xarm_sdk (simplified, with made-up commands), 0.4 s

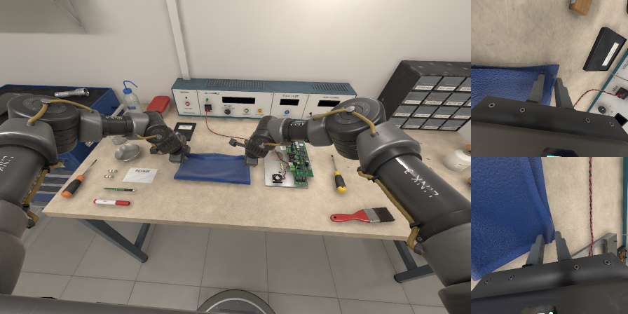R 690 -8 892, 49 17 -85, 87 -4 49, 22. L 686 274 891, 49 0 -87, 87 0 49, 22. Camera 129 6 1503, 67 5 -74, 7 -100 0
right.set_servo_cartesian([689.9, -8.3, 891.8, 149.9, -9.6, 92.6])
right.set_gripper_position(170)
left.set_servo_cartesian([686.0, 273.8, 891.1, 150.3, 0.0, 89.9])
left.set_gripper_position(168)

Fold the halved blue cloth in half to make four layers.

right.set_servo_cartesian([687.3, -9.5, 915.4, 150.0, -11.0, 89.0])
right.set_gripper_position(247)
left.set_servo_cartesian([685.2, 273.9, 913.7, 150.5, -1.0, 86.1])
left.set_gripper_position(237)
